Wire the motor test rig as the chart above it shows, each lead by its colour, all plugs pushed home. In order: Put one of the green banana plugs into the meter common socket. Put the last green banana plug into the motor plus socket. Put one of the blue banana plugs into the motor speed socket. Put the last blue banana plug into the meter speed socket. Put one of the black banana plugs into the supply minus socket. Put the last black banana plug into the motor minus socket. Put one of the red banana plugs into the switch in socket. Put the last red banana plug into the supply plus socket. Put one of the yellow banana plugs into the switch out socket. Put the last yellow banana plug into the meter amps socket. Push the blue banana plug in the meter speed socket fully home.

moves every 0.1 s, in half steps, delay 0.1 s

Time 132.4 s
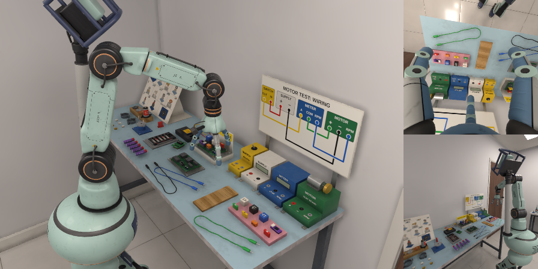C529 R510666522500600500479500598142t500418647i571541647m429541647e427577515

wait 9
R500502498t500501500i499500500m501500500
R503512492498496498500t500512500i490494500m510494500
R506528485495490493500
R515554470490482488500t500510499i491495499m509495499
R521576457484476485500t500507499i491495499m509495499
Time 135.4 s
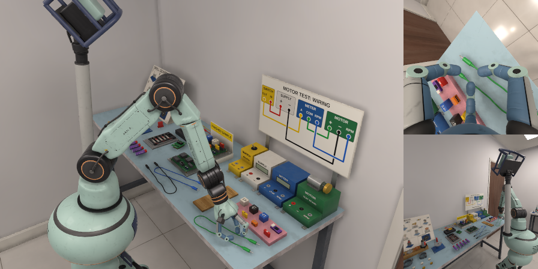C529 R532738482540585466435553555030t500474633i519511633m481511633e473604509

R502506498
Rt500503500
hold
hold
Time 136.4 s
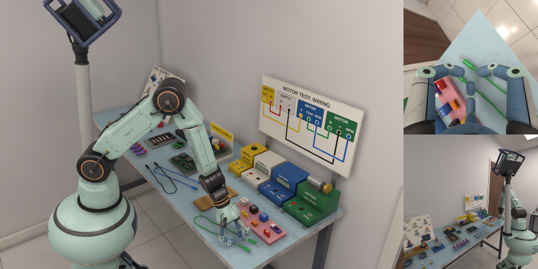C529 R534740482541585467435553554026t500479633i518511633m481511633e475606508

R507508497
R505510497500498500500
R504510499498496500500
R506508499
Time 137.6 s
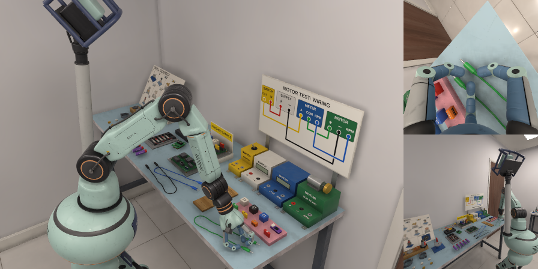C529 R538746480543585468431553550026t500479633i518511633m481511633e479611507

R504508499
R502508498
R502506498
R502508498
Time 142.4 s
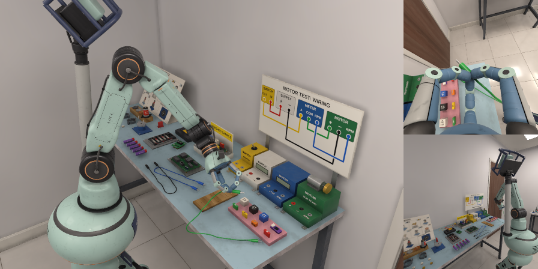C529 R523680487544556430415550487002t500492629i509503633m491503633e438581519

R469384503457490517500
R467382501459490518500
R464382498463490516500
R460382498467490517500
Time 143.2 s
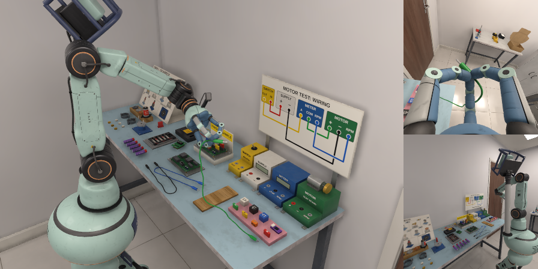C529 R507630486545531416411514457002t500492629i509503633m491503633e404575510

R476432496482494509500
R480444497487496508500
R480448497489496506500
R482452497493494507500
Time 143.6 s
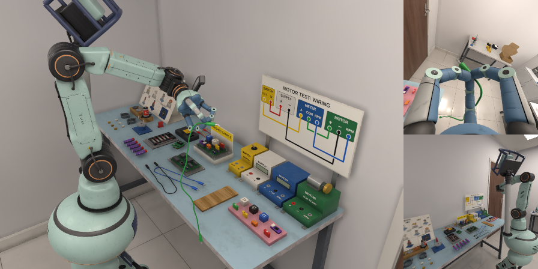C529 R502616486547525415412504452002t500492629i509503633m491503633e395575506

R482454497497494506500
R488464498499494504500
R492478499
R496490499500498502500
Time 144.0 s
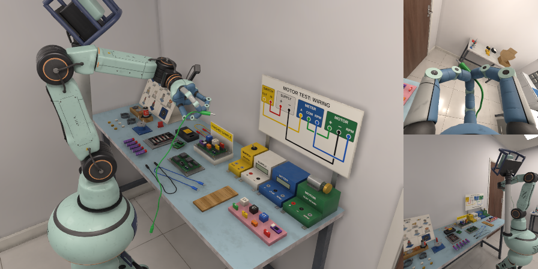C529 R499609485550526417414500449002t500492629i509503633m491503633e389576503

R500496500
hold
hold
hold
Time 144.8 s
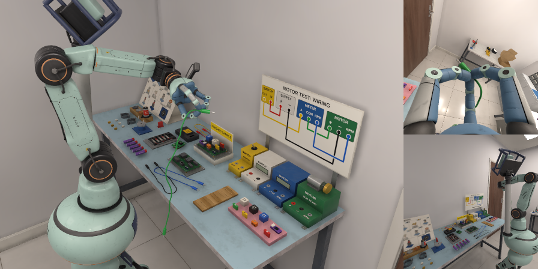C529 R499608486551526418415500448002t500492630i509503633m491503633e389577502

B512485548
B515481560
Ri491497494m509497494 B516479566
Rt500501500i492498495m507498495 B516479568
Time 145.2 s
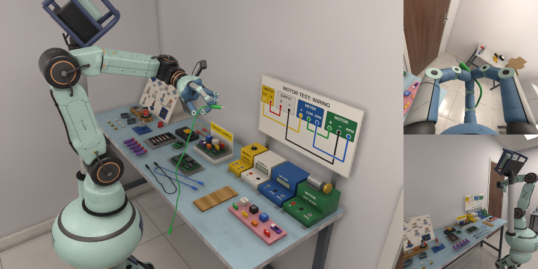C529 R511608496564526428425500433002t500492630i509503633m491503633e400576493

B516481564
B513484554
B510487542
B506492525
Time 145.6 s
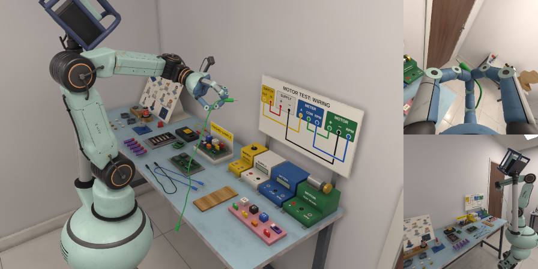C529 R520608507575526440438499422002t500492630i509503633m491503633e411576486

B502497509
hold
hold
hold
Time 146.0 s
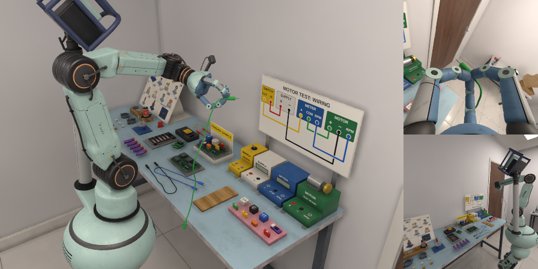C529 R520608509576526441439500421002t500492630i509503633m491503633e411577485

hold
hold
hold
hold
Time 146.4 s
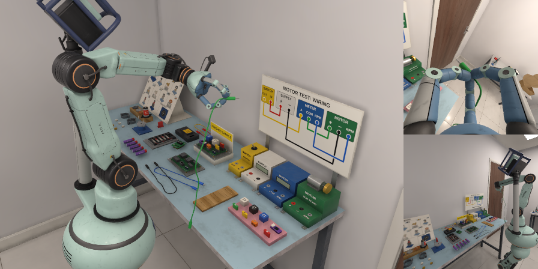C529 R520608509576526441439500421002t500492630i509503633m491503633e411577485

hold
hold
hold
hold
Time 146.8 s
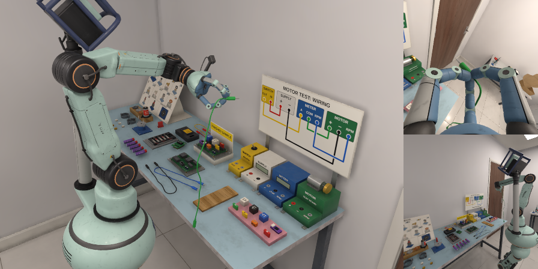C529 R520608508576526441439500421002t500492630i509503633m491503633e412577485

hold
hold
hold
hold
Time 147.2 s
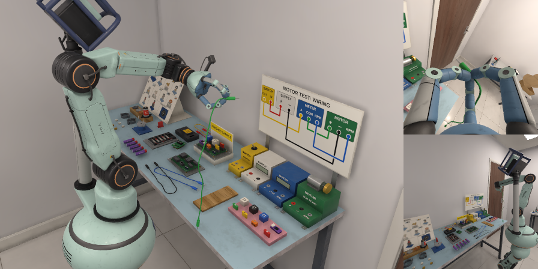C529 R520608508576526441439500421002t500492630i509503633m491503633e412577485

hold
hold
hold
hold
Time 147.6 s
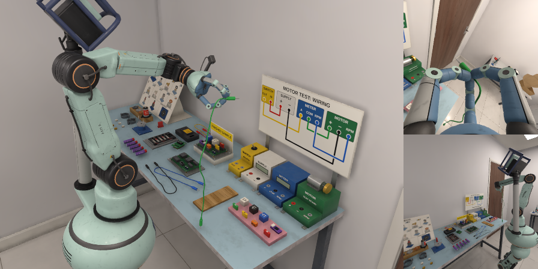C529 R520608508576526441439500421002t500492630i509503633m491503633e412577485

hold
hold
hold
hold
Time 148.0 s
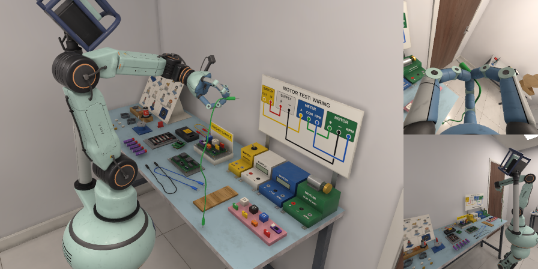C529 R520608508576526441439500421002t500492630i509503633m491503633e412577485

hold
hold
hold
hold
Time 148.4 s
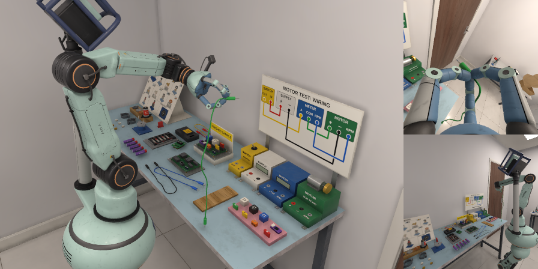C529 R520608508576526441439500421002t500492630i509503633m491503633e412577485

hold
R498512499496502500500
R495530497492504498500
R491556495488506497500
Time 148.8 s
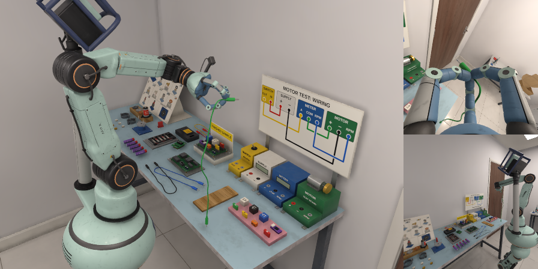C529 R520611508576524439438498422002t500492630i509503633m491503633e413576486

R494572494488510497500
R514572508508512486500
R540564528536514474500
R559550541560514468500
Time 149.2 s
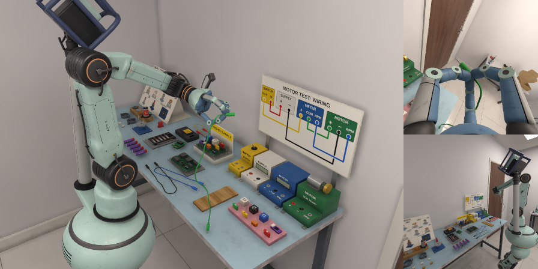C529 R523626510573520434432510428002t500492630i509503633m491503633e422575496

R570538550576516465500t500502500i491497494m509497494
R574532552585518466500t500502499i490497493m510497493
R575530550588518468500t500503499i490496493m510496493
R573528549589520471500
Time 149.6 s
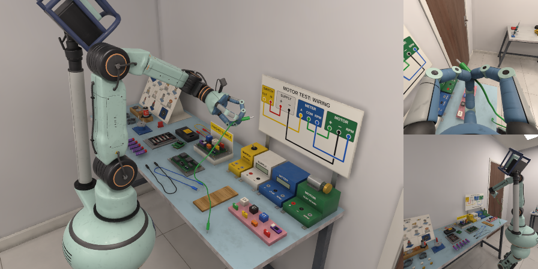C529 R539634521572539442433563460001t500492630i509503633m491503633e432575505

R569530549591524474500
R567532548592526477500
R570532547592528482500
R569532545591532486500
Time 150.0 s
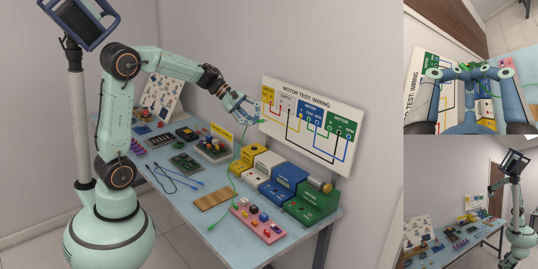C529 R554642531571559461445580522001t500493630i509503633m491503633e440577511

R569534545593536491500
R563538543588540496500
R556544539589544498500
R543552534587546502500
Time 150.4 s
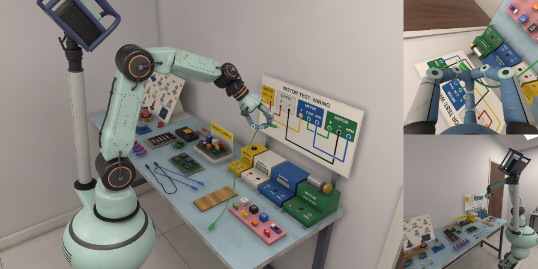C529 R567652541565574485465547581001t500493630i509503633m491503633e451580514

R529560526584548507500
R513572517581548512500
R502578513580550514500
R494574506572546516500
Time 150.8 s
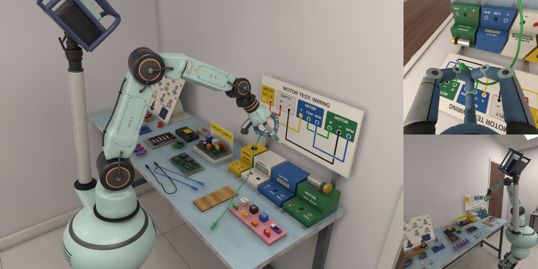C529 R571667546559580510499489599001t500493630i509503633m491503633e458583514

R489572503563542518500
R489568503558538520500
R489570503555536520500
R491570504554536522500
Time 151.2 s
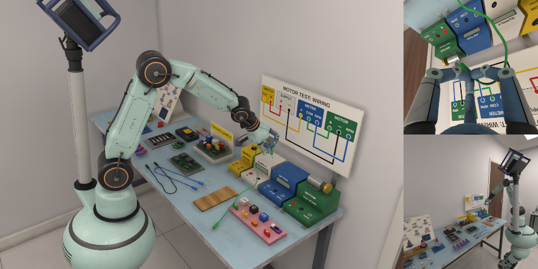C529 R569681547554580527527453584001t500493630i509503633m491503633e462584513

R494574506551534523500
R500584512548530521500t500501500i492498495m508497495
R509584512538522515500
R515580514524514507500i491497495
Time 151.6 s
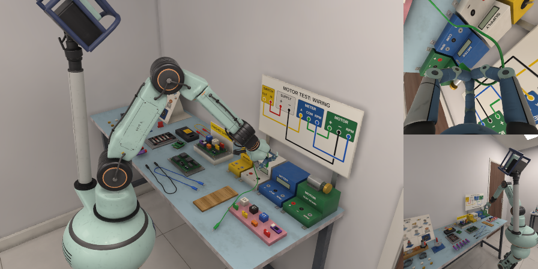C529 R568701550550574545554433551001t500492630i509503633m491503633e476592513

R519570516513508501500i492497495
R519566516507504495500i491497494m509497494
R520562514504502493500
R520558514500500493500t500502499
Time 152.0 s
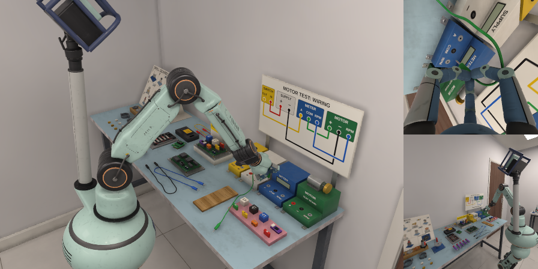C529 R573716553553570548554429544001t500492630i509503634m491503634e487602516

R516548512500500493500t500503499i490496493m510496493
R509534508500502496500t500501500i492497495m508497495
R505518503
R503506502t500502499m509497494
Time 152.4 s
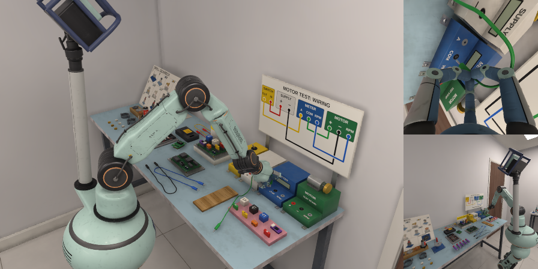C529 R575723555556568547552427544001t500492631i509503634m491503634e492607518

Ri491497494
hold
hold
R502502501
R503506502501500498500
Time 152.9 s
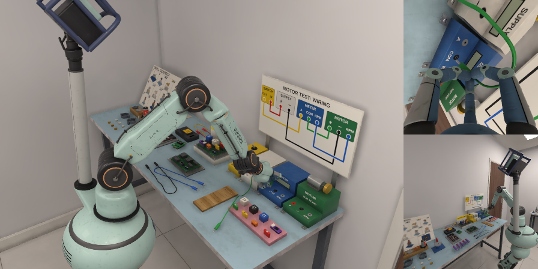C529 R576723555556568547552427544001t500492631i509503634m491503634e493608518

R506508501
R508508502503500499500
R508508502504500498500
R508508502
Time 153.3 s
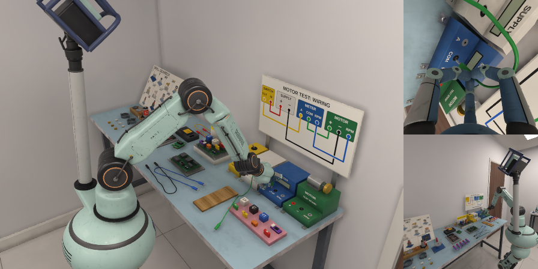C529 R577725556557567548551425543001t500492631i509503634m491503634e495610518

R508508502501500498500
R508508502501500498500
R508508502502500497500
R508508502
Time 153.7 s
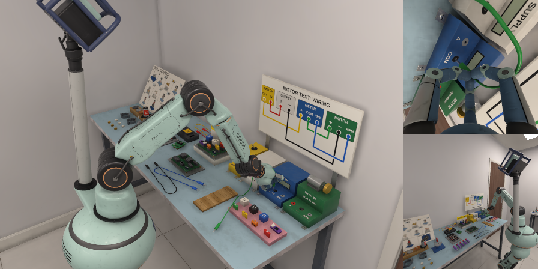C529 R579727556558565549550424542001t500492631i509503634m491503634e496613518

R508508502503500499500
R508508502503500499500
R509508501
R506506501501500498500
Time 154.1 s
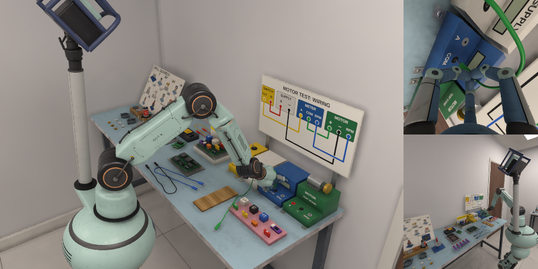C529 R581729556558564550549423541001t500492631i509503634m491503634e498615518

R506504501
R506504501
R504504500
R504504500
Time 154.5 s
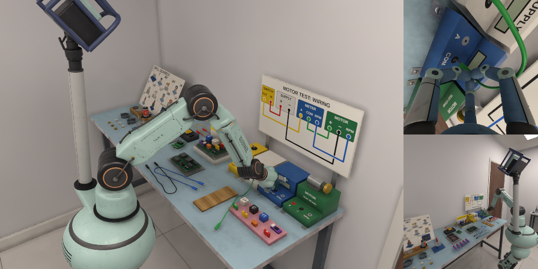C529 R582729557559564550549423541001t500492630i509503634m491503634e499616519

R504504500
R501506498
R497506498t500503499i490496493m510496493
R502500501i489495492m511495492
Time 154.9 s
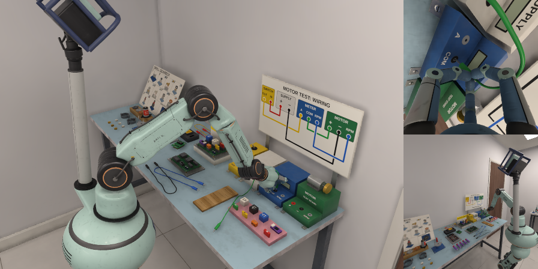C529 R582730557559563550549423541001t500493630i509504634m491504634e499616518

R503502502
Rt500503498
R500502500
hold
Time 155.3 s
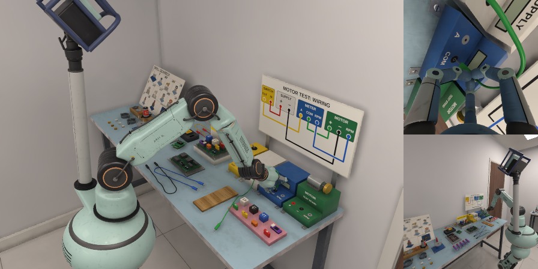C529 R583730557559564550549423541001t500493630i509503634m491503634e499617519

hold
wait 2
R500498500
R496498500
R492498498t500502499i490496493m510496493
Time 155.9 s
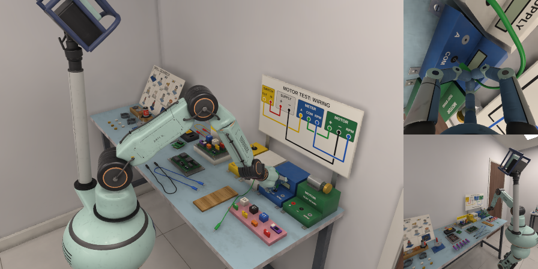C529 R583729557559564550549423541001t500493630i509503634m491503634e499616518

R490498497i491497494m509497494
R490500497
hold
R501504498
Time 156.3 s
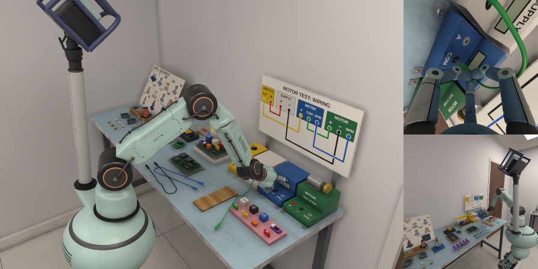C529 R581729556559564550549423541001t500493630i509503634m491503634e498615518

R504504500
R504504500
R504504500
R504504500
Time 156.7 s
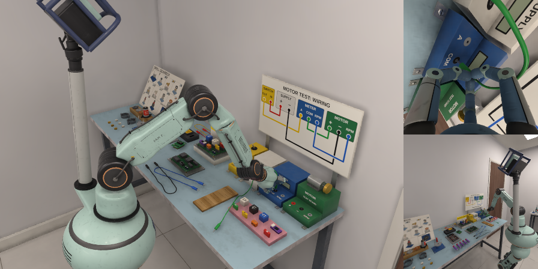C529 R582730556559564550549423541001t500493630i509503634m491503634e499616518

R501504498
R497504498
hold
Ri490496493m510496493
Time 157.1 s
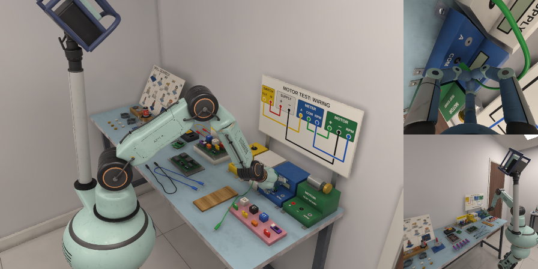C529 R582731556559564550549423541001t500493630i509503634m491503634e499617518

hold
Rt500503498i489495492m511495492
hold
hold
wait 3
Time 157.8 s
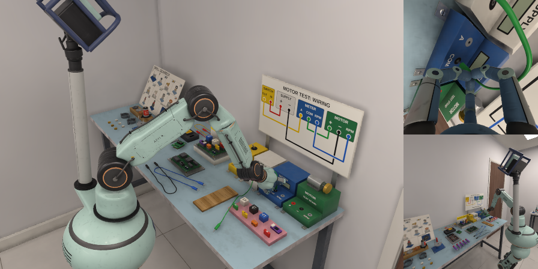C529 R581731556559564550549423541001t500493630i509503634m491503634e499617518

hold
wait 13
Rt500504498i488495491m512495491
R500502500t500508494i482491484m518491484
R500504500t500513491i477488478m523488478
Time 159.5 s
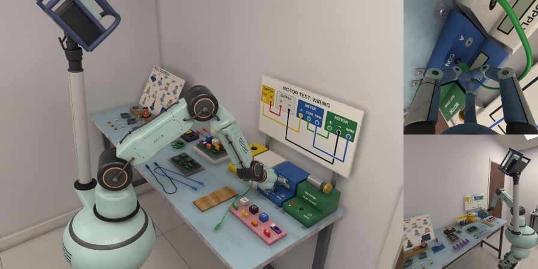C529 R581731556559564550549423541001t500493630i509503634m491503634e499617518

R500506500i477488477m523488477
R500510500t500512491
R500512500i476488477m524488477
R500512500
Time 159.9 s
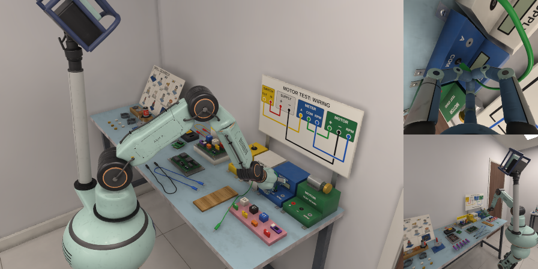C529 R581732556559564550549423541000t500494630i509504634m492504634e500618518

R500510500
R500516500
R500518500
R500522500
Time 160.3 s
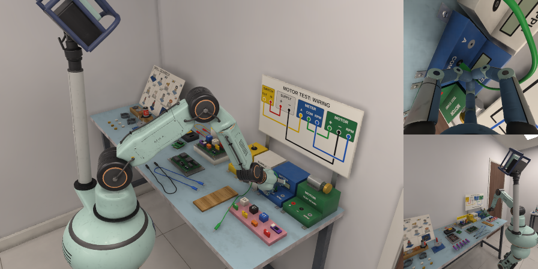C529 R581733556559563550548422540000t500495630i509504634m492504634e500618518

R501524498
R503524499
R502522501
R502522501
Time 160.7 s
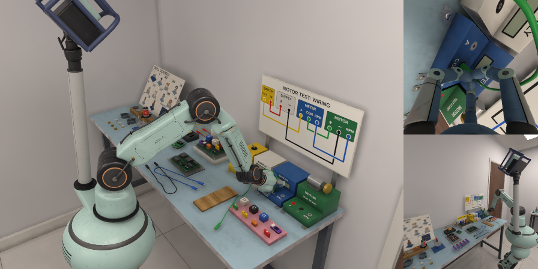C529 R581734556559563551548422540000t500496629i509505634m492505634e501619518

Ri476486477m524486477
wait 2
R502516501t500508493i479488480m521488480
R500506500t500497499i491495491m508495491
R500502500t500486503i505503497m495503497
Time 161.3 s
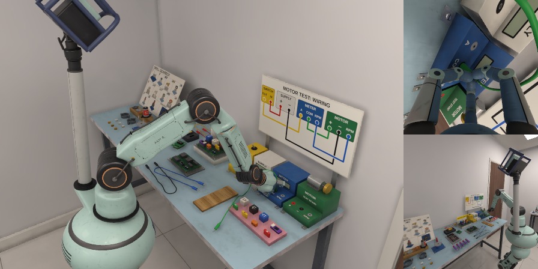C529 R581734556559563550549422540000t500495630i509505634m492505634e501619518

Rt500484504i509506499m490506499
R497496498t500486504i511507500m489507500
R492490493i507504501m493504501
R485478486t500496501m498501501
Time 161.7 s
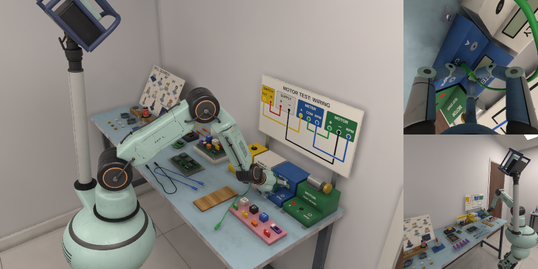C529 R580733555559564550549423541026t500479633i518511632m482511632e500618518

R475462479499498502500t500499500i500500501
R473452479493498508500t500501499
R479448485486500515500
R483444490483500520500t500501500
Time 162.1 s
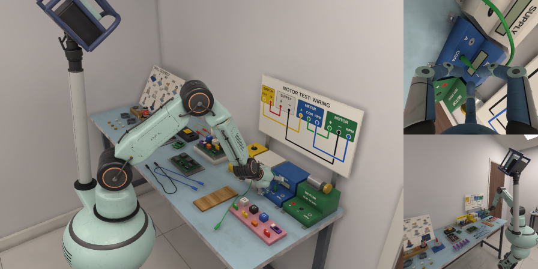C529 R575724551555569547553428545027t500479632i518511633m482511633e493608516

R484444491483498520500
R484448491482498519500
R484454491483500518500
R484456491484500519500
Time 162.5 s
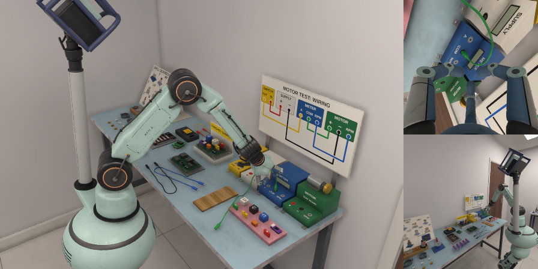C529 R571713549543582538562442553026t500479633i518511633m482510633e484599515

R483460490483498520500
R483460490481498521500
R469466482477500528500
R439480465464498542500
